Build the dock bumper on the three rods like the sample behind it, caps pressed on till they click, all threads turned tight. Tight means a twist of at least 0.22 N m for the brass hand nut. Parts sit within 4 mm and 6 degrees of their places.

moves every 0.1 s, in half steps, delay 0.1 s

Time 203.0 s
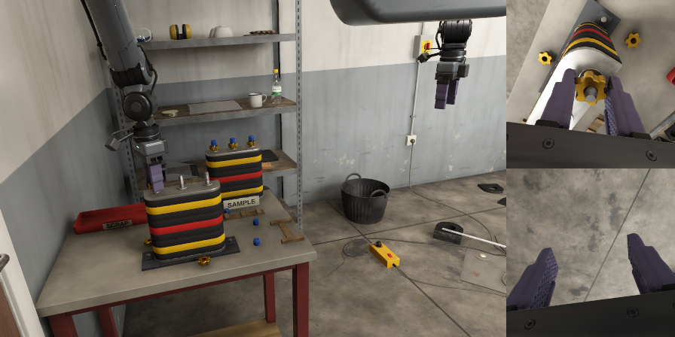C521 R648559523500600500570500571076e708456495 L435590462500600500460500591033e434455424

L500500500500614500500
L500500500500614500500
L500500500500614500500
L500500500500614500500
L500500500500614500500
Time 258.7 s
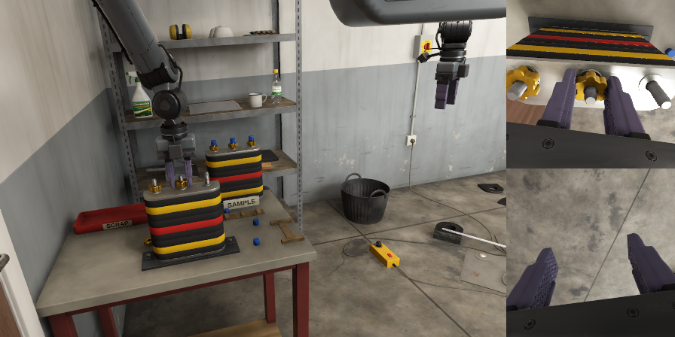C521 R648559523500600500570500571076e708456495 L451590466500600500600500492032e434459428

L500500500500614500500
L500500500500614500500
Re499500502 L498500499500614500500e499502494
L498500499500606500510
L500500500500566500500
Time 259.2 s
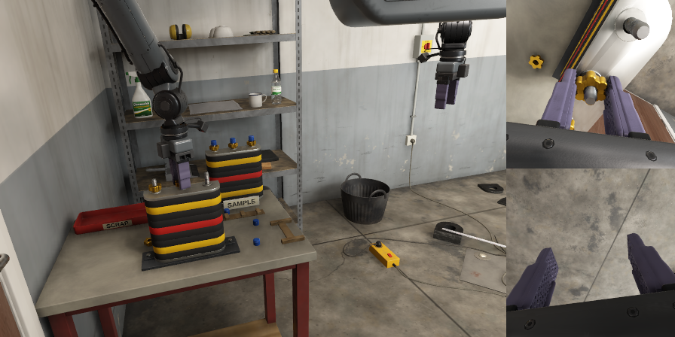C521 R649559523500600500570500571076e708456495 L451590466500600500541500409032e434459427

L500498500500522500500
L500498500500504500500
hold
hold
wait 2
L500500500500452500500
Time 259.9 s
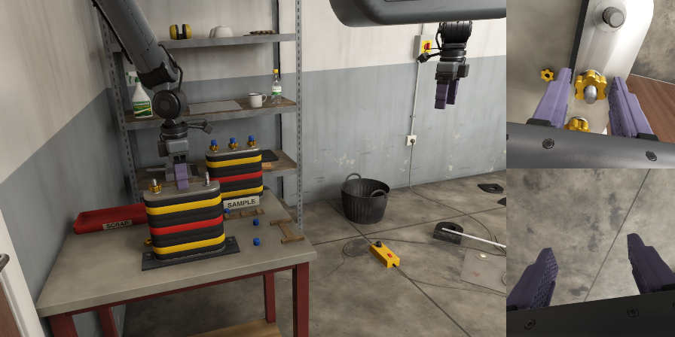C521 R648559523500600500570500571076e708456495 L451590466500600500532500405042e434459427

L500502500500402500500
L500502500500386500500
L500500500500386500500
L500500500500388500500
L500500500500386500500
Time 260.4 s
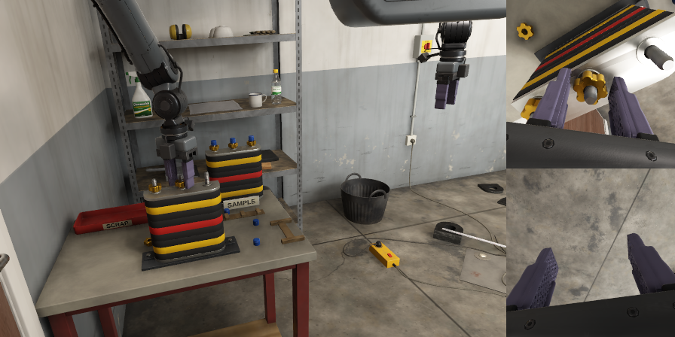C521 R648559523500600500570500571076e708456495 L451590466500600500597500477042e434459427

L500500500500386500500
L500500500500386500500
L500500500500386500500
L500500500500386500500
L500500500500386500500
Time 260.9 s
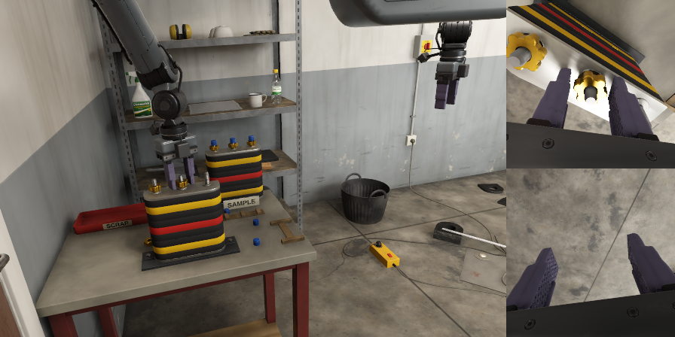C521 R648559523500600500570500571076e708456495 L451590466500600500565500576042e434459427

L500500500499386502500
L500500500499386502500
L500500500500388500500
L500500500500386500500
L500500500500386500500
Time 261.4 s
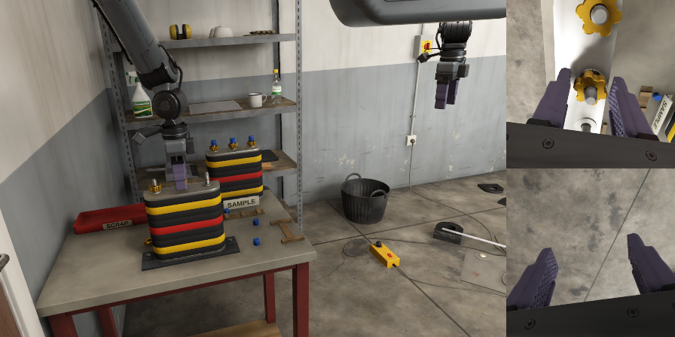C521 R648559523500600500570500571076e708456495 L451590466500600500463500593042e434459427

L500500500500386500500
L500500500500386500500
L500500500500386500500
L500500500500386500500
L500500500500386500500
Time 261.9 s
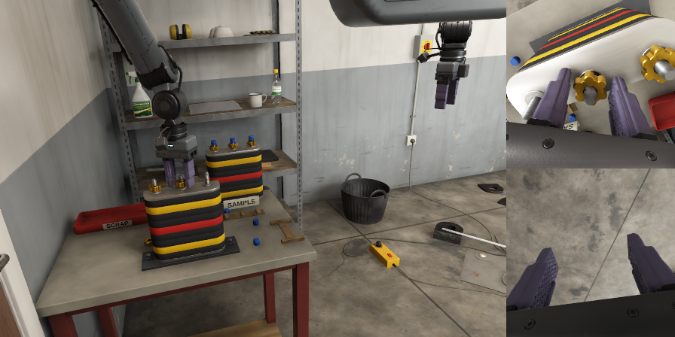C521 R648559523500600500570500571076e708456495 L451591466500600500400500510042e434459427

Re502500501 L500500500500386500460e501504493
L500500500500386500460
L500500503500396500460
L500500497500442500462
L501500498500498500500
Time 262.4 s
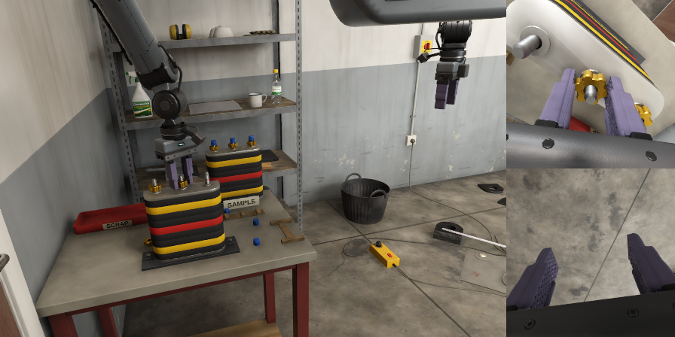C521 R648559523500600500570500571076e708456495 L451590466500600500431500427034e434459426

L501500498500548500500
L501500498500582500500
L501500498500602500500
L500500497500610500500
L500500497499614502500
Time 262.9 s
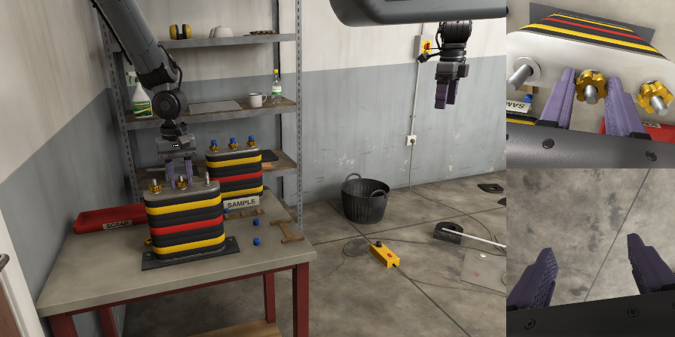C521 R648559523500600500570500571076e708456495 L451590466500600500400500495034e434459427

L500500497499614502500
L498500499499614502500
L498500499499614502500
L498500499500614500500
L498500499500614500500
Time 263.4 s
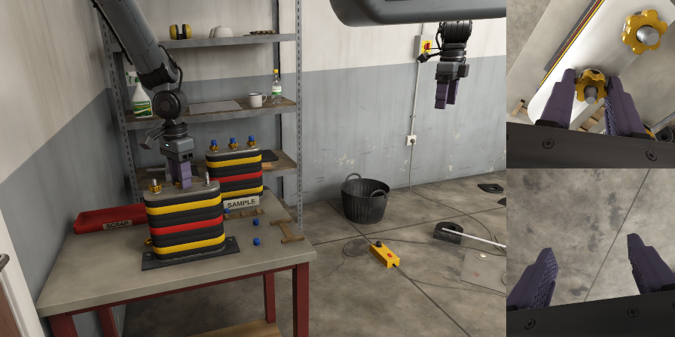C521 R649559523500600500570500571076e708456495 L452591466500600500450500586034e434459427

L498500499500612500500
L498500499500614500500
L498500499500614500500
L498500499500614500500
L497500500500614500500
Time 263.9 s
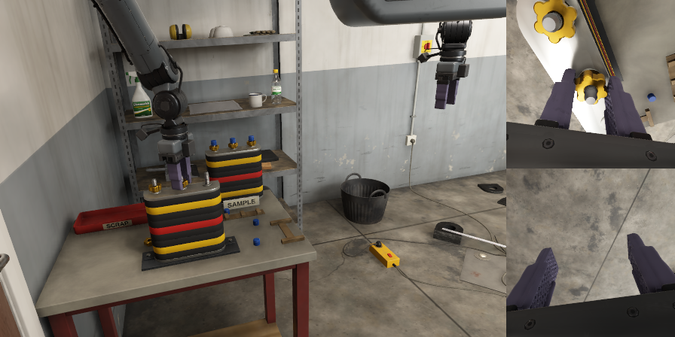C521 R649559523500600500570500571076e708456495 L452591466500600500553500585034e434459427

L497500500500614500500
L497500500500614500500
L499500502500614500500
L499500502500614500500
L499500502500614500500
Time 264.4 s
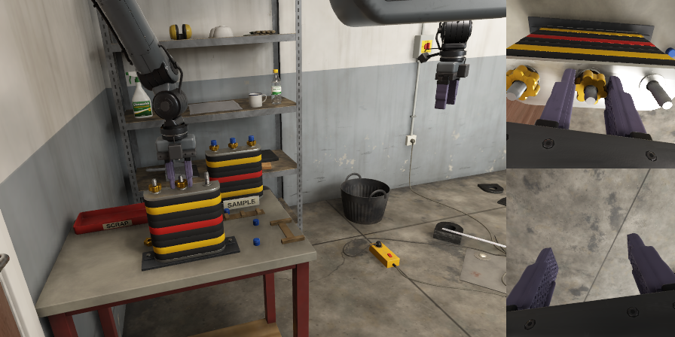C521 R648559523500600500570500571076e708456495 L451591466500600500600500492034e434459428

Re502500501 L500500500500614500500e499504494
L500500500500614500500
L500500500500614500500
L500500500500606500510
L500500500500566500508
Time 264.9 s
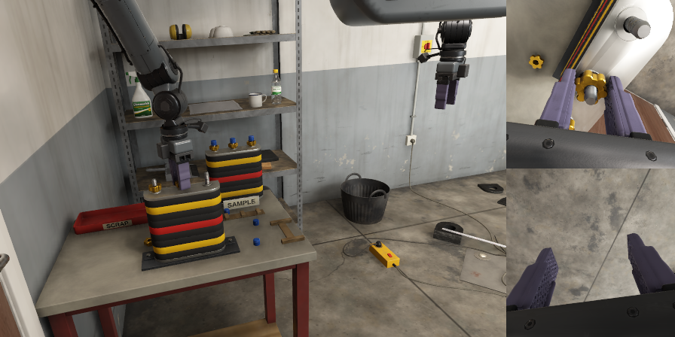C521 R648559523500600500570500571076e708456495 L451591466500600500541500409034e434459427

hold
hold
hold
hold
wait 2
L500500500500454500500
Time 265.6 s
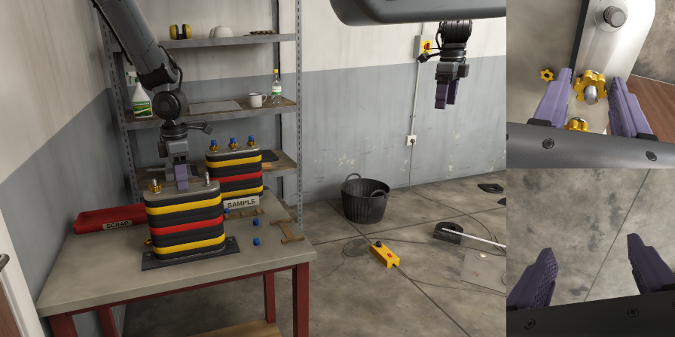C521 R648559523500600500570500571076e708456495 L451591466500600500532500405042e434459427

L500500500500408500500
L500500500500392500500
L500500500500392500500
L500500500500390500500
L500500500500390500500
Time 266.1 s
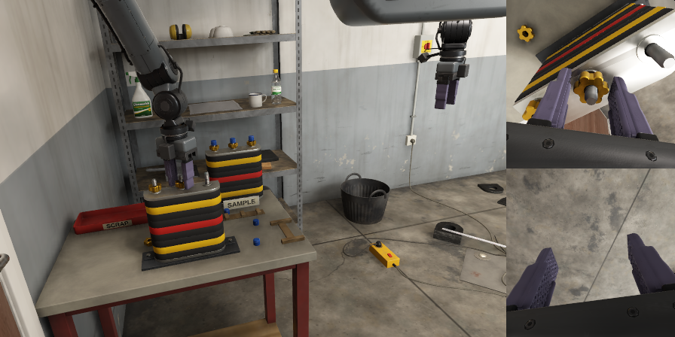C521 R648559523500600500570500571076e708456495 L451591466500600500596500474042e434459427

L500500500500392500500
L500500500500392500500
L500500500500390500500
L500500500500390500500
L500500500500392500500
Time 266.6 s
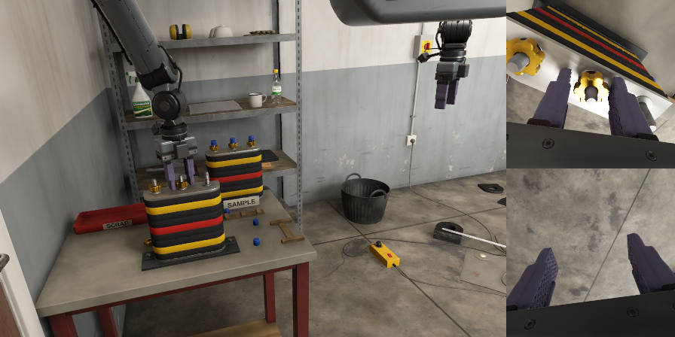C521 R648559523500600500570500571076e708456495 L451591466500600500571500570042e434459427

L500500500500392500500
L500500500500390500500
L500500500499390502500
L500500500499392502500
L502500501500392500500
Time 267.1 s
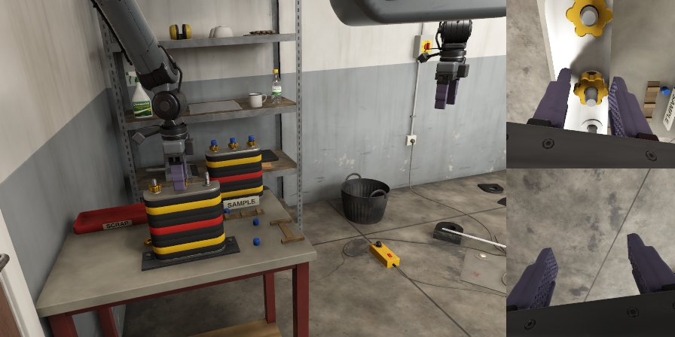C521 R648559523500600500570500571076e708456495 L451591466500600500475500597042e434459427

L500500500500390500500
L500500500500390500460
L500500500500390500460
L500500500500398500460
L500500500500438500500
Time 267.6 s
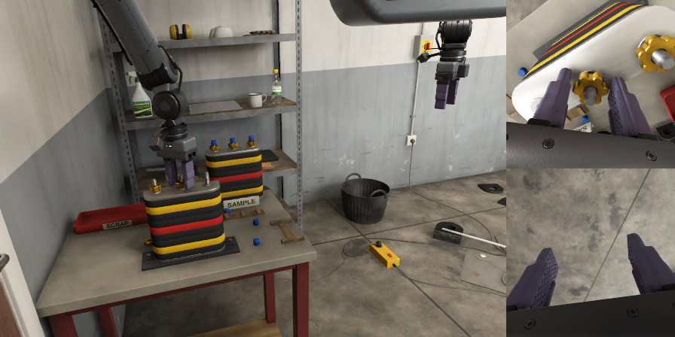C521 R648559523500600500570500571076e708456495 L451591466500600500404500529039e434459427

L500500500500480500461
hold
L500500500500500500500
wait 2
L500500500500526500500
L500500500500550500500
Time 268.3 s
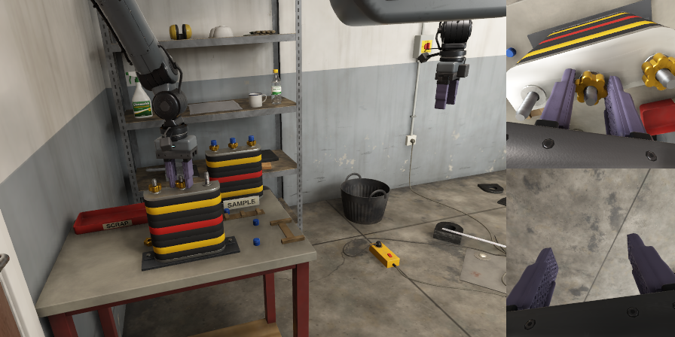C521 R648559523500600500570500571076e708456495 L451591466500600500404500527034e434459427

L500500500500558500500
L500500500500558500500
L500500500500558500500
L500500500500560500500
L500500500500560500500
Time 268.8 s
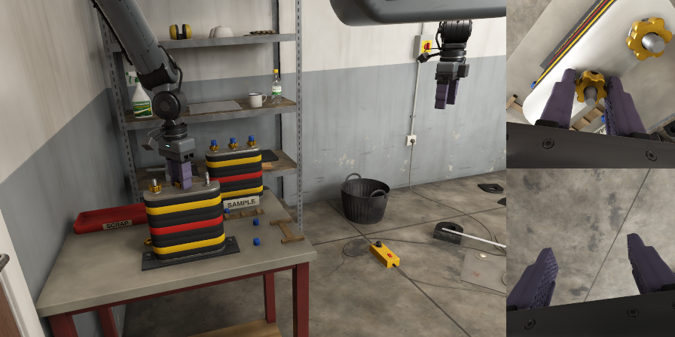C521 R648559523500600500570500571076e708456495 L451591466500600500433500575034e434459428

L500500500500558500500
L500500500500558500500
L500500500500558500500
L500500500500558500500
L500500500500560500500
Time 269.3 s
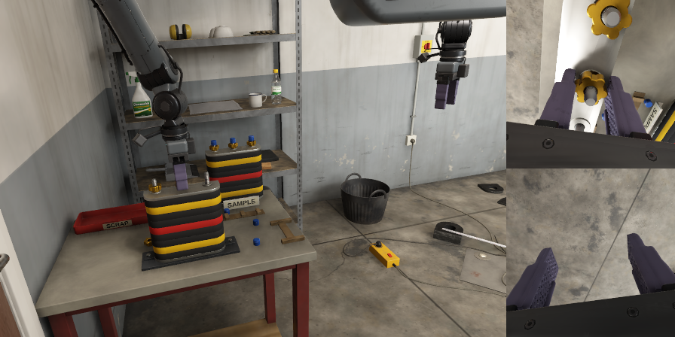C521 R648559523500600500570500571076e708456495 L451591466500600500483500599034e434459428

L500500500500560500500
L500500500500560500500
L500500500500560500500
L500500500500494500500
hold
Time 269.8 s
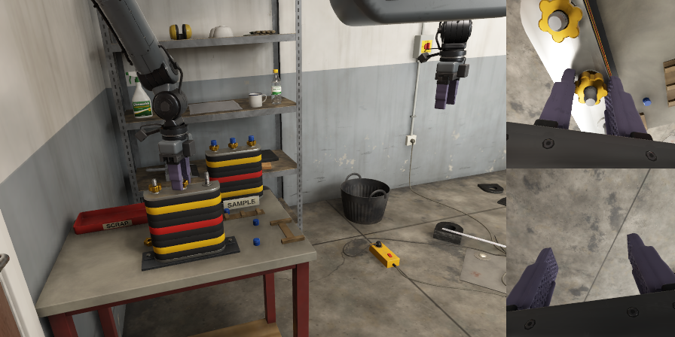C521 R648559523500600500570500571076e708456495 L451591466500600500520500598034e434459428

hold
L500500500500498500500
hold
L500500500500500500500
L500500500500516500500
L500500500500536500500
L500500500500532500500
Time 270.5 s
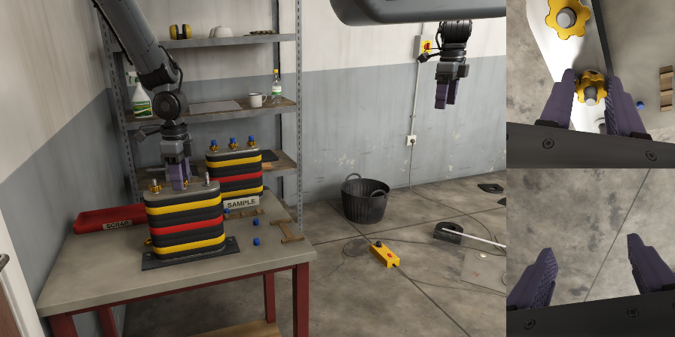C521 R648559523500600500570500571076e708456495 L451591466500600500526500596034e434459428

L500500500500516500500
hold
hold
L500500500500500500510
L500500500500500500508
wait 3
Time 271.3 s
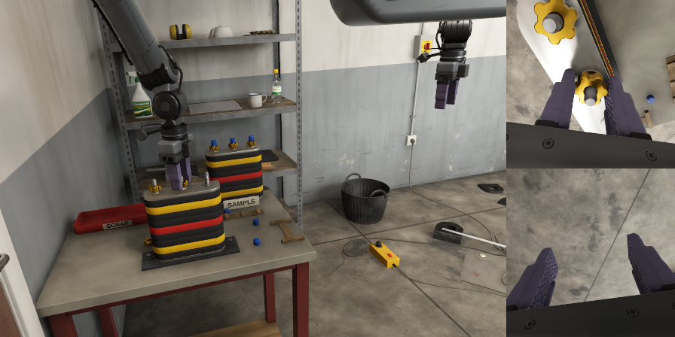C521 R648559523500600500570500571076e708456495 L451591466500600500533500595039e434459428

hold
hold
hold
L500484500
L496468502500498500500
L479458507500492500500
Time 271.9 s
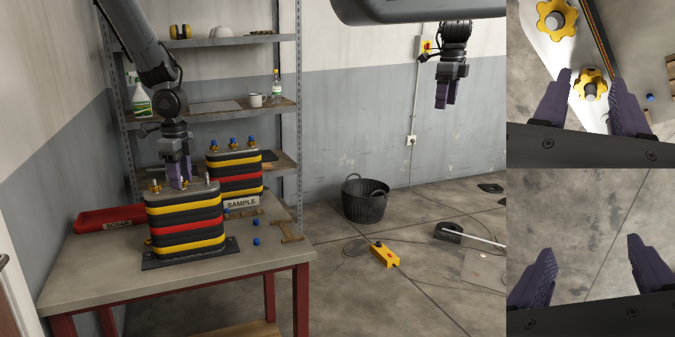C521 R648559523500600500570500571076e708456495 L451587466500600500532500595042e434456427

L461454511500486500503
L435458518500476500500
L412468528500468500500
L396484533500460500500
L392504535500454500500
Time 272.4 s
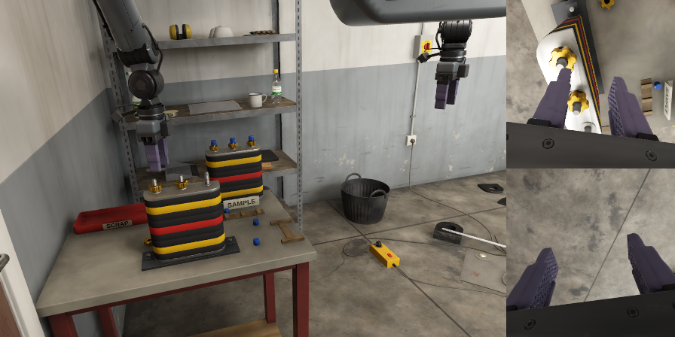C521 R648559523500600500570500571076e708456495 L431578472500600500507500600045e434451425

L405532530500454500500
L427556522500454500500
L456584514500452500500
L477606507500452500500
L493624502499454502500
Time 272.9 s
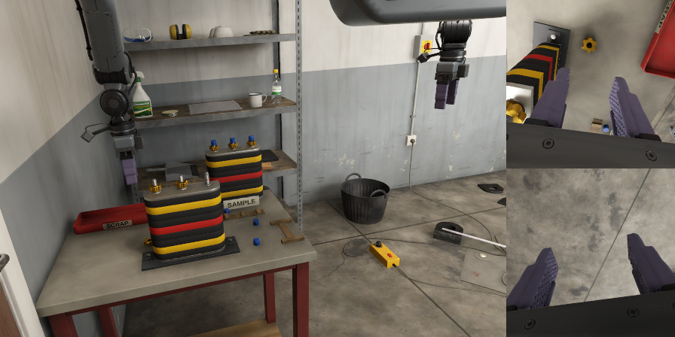C521 R648559523500600500570500571076e708456495 L414596478501600500462501592045e434470434

L500628500500456503500
L504618498500460503500
L502600497500464503500
L501572498502474501500
L501546498500484500500
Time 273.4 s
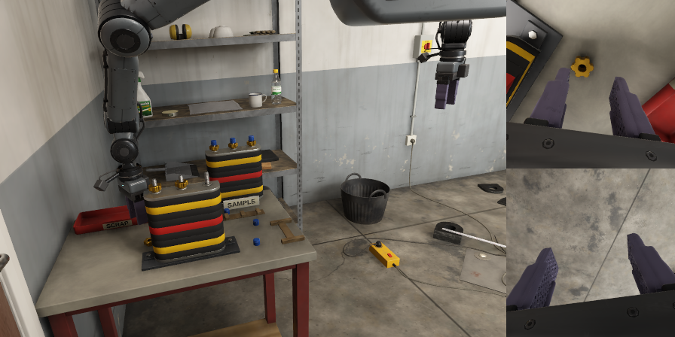C521 R649559523500600500570500571076e708456495 L414625478501600500432500573045e442495442

L499522502
hold
hold
hold
L504508501500512500500
L509518502500526500500
